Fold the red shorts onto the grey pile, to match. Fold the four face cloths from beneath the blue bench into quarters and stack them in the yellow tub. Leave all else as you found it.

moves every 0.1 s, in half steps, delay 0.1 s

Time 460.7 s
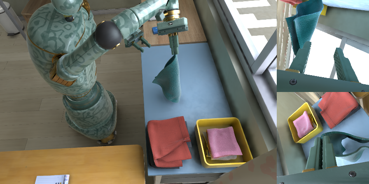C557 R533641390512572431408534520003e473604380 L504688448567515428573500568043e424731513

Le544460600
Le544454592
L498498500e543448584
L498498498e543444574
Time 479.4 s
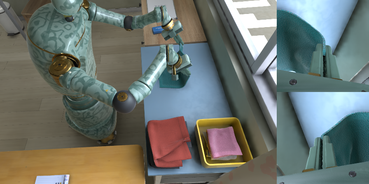C557 R557694409559580512420560496003e481656344 L555695462559578476580441504003e477692513

R468510501500500494500 L474510501500500494500
R468516501500500492500 L472516501500500492500
R468520501500500492500 L472520501500500492500
R468522501500500492500 L472520501500500492500
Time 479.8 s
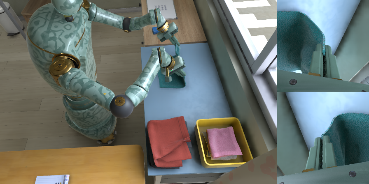C557 R551696409563577513423563496003e478658340 L550697462562575476577437504003e473697516

R468520501500500492500 L470520501500500492500
R468522501500500492500 L470522501500500492500
R468520501500500492500 L470522501500500492500
R468522501500500492500 L472522501500500492500
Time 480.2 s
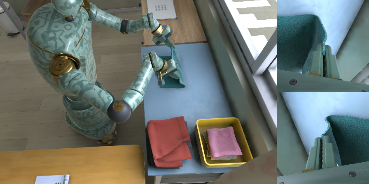C557 R544701409567573513426568497003e476661337 L544702462566571477574432503003e468703519

R472522501500500492500 L474522501500500492500
R474524501500500494500 L478524501500500494500
R476524499500500494500 L478524501500500494500
R476526499 L478524501
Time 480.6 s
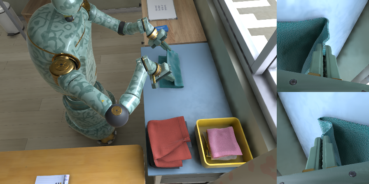C557 R538706409570570513430571497003e473665334 L538706462570568476570429503003e463708522

R476524501500498494500 L478524501500500496500
R476526501 L480524501500500494500
R476524501500500494500 L478526501500500494500
R478522501 L480524501500500494500
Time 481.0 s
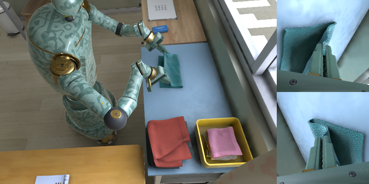C557 R533711409573567514432574497003e471669333 L534712462572565477568427503003e458712525

R486514499500500496500 L486514499
hold
R498500500
hold
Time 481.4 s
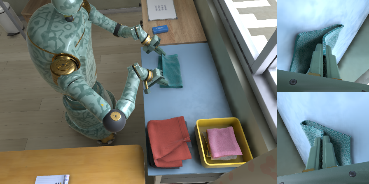C557 R530715409574566514434575497003e470672332 L531715462574564476566425503003e454715527

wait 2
R492502502 L494502500
R486504501 L490506502
R484506501 L488508504
R484506501 L488506502
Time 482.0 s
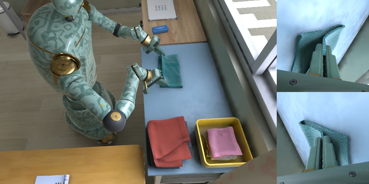C557 R529715409574566514434575497003e470672332 L530716462574564477566425503003e453715527

R484508501 L488506502
R484506501 L488508502
R484506501 L488508502
R484506501 L488506502
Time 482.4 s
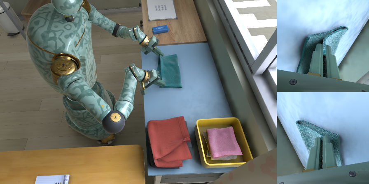C557 R526717409574566514434575497003e469674332 L528718463574564477566425503003e451716528

hold
R496500500 L496500500
L498500500
hold
R500498500500500500517 L500498500500500500517
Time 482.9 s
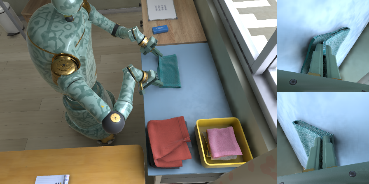C557 R524718409574566514434575497003e468675332 L527719463573564476566425503003e450717529

R498496500 L498496500
R494498498 L498494502
R494496498 L496494504
R492494496 L494492506
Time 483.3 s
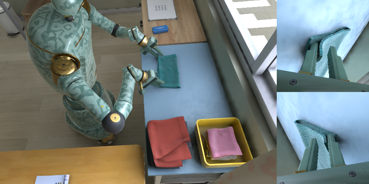C557 R524717409574565514434575497019e468674331 L526718463573564476566425503020e450717529

R484494491 L484492509
R475494485 L475494515
R471496483 L473494521
R473492483498500502500 L473492521500500502500
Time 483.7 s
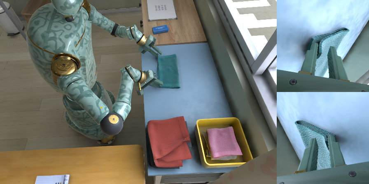C557 R521716408574566514434575497020e466674329 L524717465573564476566425503020e449717530

R478480489500500510500e496474490 L481480515500500510500e502500496
R486464491499500518500 L488468508499500518500e525492479
R492458494499500522500 L490458504499500522500
R492456496499500522500 L490456506499500524500
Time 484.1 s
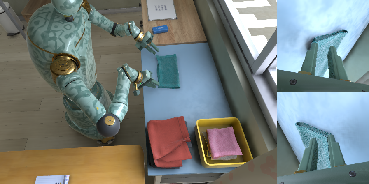C557 R516712405570570514429571497020e465669326 L519713468569568476571429503020e449717531

R490456496499502524500 L492456506499500524500
R490458496499502522500 L492460506499500522500
R494472498499500514500 L494474504
hold
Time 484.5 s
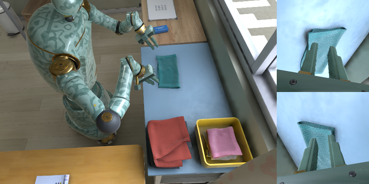C557 R515704404558581512419559497020e466661326 L518704469557578476581442504020e459710528

L498498500502502502500
hold
L500498500500500500500
hold
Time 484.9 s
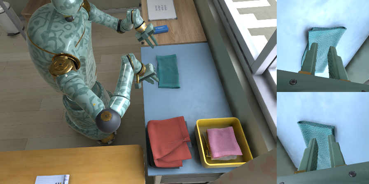C557 R514702404556582513418557496020e467659327 L518703470555580476583444503020e461708528

hold
R506502512496486504528 L496488504e504496500
R511504524490472508500 L492476510500500502500e512484506
R515504531488466510500 L491470514500500504500
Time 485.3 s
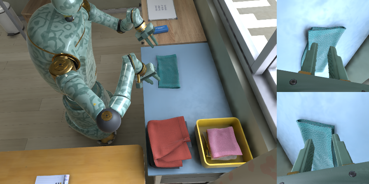C557 R515703405553583514417555490047e467659327 L517702470555580476583444504020e461708528

R517502529488468510500 L491470514
R517504529488468510500 L492470512500500502500
R515504529488466510500 L491470514500500502500
R515504529488466510500 L491470514500500504500
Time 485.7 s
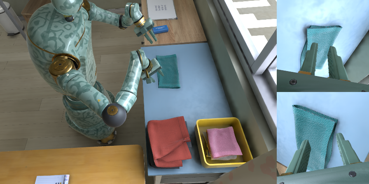C557 R519704411544588518419547465048e472659332 L516695473554581476584445504020e464703532

R515504527488466510500 L491470514500500504500
R515504527488466510500 L492470512
R515504527488466510500 L490470512500502504500
R515502527488466508500 L490470512e511452532
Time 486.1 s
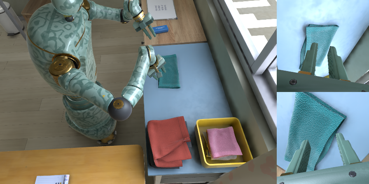C557 R522705417533593519428538442048e477659339 L514689476552582476585447504020e467695537

R515502527488468508500 L492468512500500504500
R515502527488468508500 L491468514
R515504527488468510500 L491470514500500502500
R515504527488466510500 L492470512500500502500
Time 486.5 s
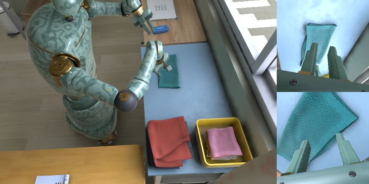C557 R526706422523596517442527423048e482659347 L512683478550583476586449504020e469685543

R515502525488466510500 L492470512500500504500
R515502525490466508500 L492470512
R515502525490468508500 L491470514500500502500
R515502525488468510500 L491470514500502502500
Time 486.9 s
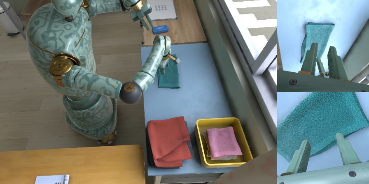C557 R529707428513598513461517409048e486658357 L511677481549584476587451504020e470678547

R515504525488468508500 L492472512500502504500
R513514521490472506500 L494482508
R509524514492478506500
R510528512492480506500
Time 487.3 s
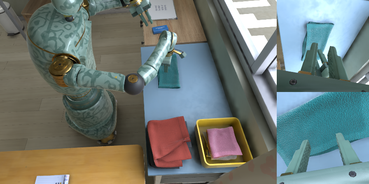C557 R532709432505600507481507402048e490659368 L510673483547585475588452504020e470672550

R509530514492480504500
R509530514492480504500
R508528512494482504500
R506522508496490502500
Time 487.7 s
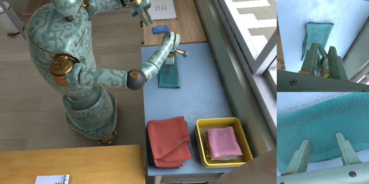C557 R534716435501600501495501400048e491662376 L510673483547585475588452504020e470672550

R502516502
R498514500500500500500
R498512500
R498512500
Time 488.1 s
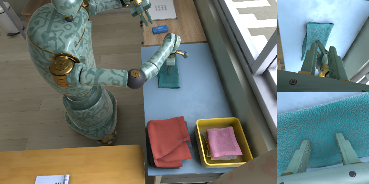C557 R535720436500600500498500400048e491665379 L510673483547585475588452504020e470672550

R498512500
R498510500
hold
hold
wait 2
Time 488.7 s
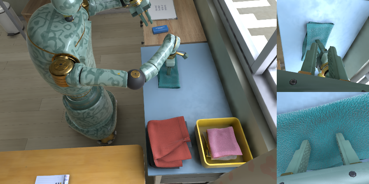C557 R535720436500600500498500400047e490666379 L510673483547585475588452504020e470672550

L502498500
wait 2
L500500500
hold
R498508500500500500492
hold
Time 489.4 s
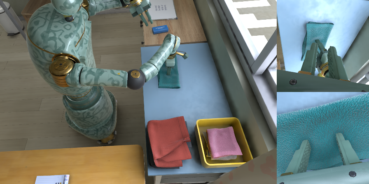C557 R535720436500600500498500400047e490666379 L510673483547585475588452504020e470672550

R500508500498500500492
hold
R498508498500500502492
hold
